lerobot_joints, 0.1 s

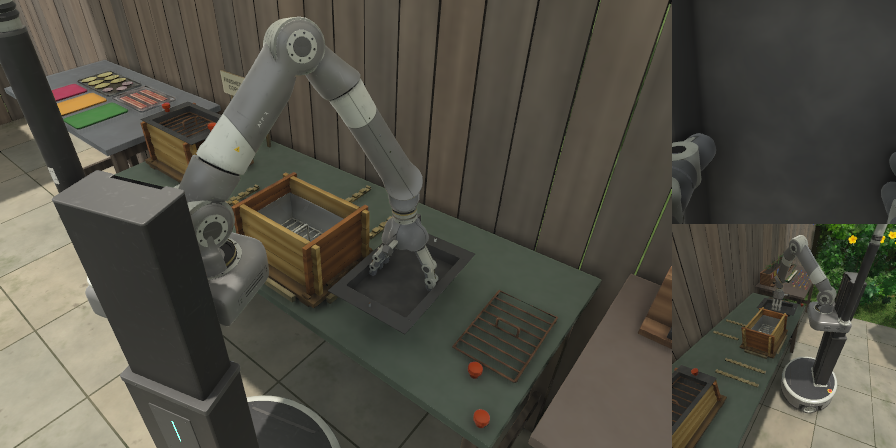R joints 24 38 -23 117 14 29 -144, 395 -354 134, -2 -10 -99, 24 96 -10, 136, tips 0 -67 182, 30 93 178, 0 93 177, -30 93 177. Torso joints 827. Base. Camera -545 -602 1016, 72 35 -59, 41 -91 -4
{"j1.pos": 24.5, "j2.pos": 38.3, "j3.pos": -22.5, "j4.pos": 117.2, "j5.pos": 13.5, "j6.pos": 29.1, "j7.pos": -144.2, "grip.pos": 89, "thumb_x.pos": 0.0, "thumb_y.pos": -66.5, "thumb_z.pos": 182.4, "index_x.pos": 30.3, "index_y.pos": 93.4, "index_z.pos": 177.9, "middle_x.pos": 0.0, "middle_y.pos": 92.7, "middle_z.pos": 176.5, "ring_x.pos": -30.3, "ring_y.pos": 92.6, "ring_z.pos": 177.3, "t1.pos": 827.0, "forward.pos": 0.0, "left.pos": 0.0, "turn_left.pos": 0.0}

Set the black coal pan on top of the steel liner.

{"j1.pos": 18.3, "j2.pos": 32.4, "j3.pos": -28.9, "j4.pos": 117.9, "j5.pos": 9.7, "j6.pos": 37.2, "j7.pos": -140.1, "grip.pos": 100, "thumb_x.pos": 0.0, "thumb_y.pos": -127.0, "thumb_z.pos": 151.5, "index_x.pos": 30.3, "index_y.pos": 124.4, "index_z.pos": 155.8, "middle_x.pos": 0.0, "middle_y.pos": 123.8, "middle_z.pos": 157.8, "ring_x.pos": -30.3, "ring_y.pos": 120.4, "ring_z.pos": 159.8, "t1.pos": 827.8, "forward.pos": 0.0, "left.pos": 0.0, "turn_left.pos": 0.0}
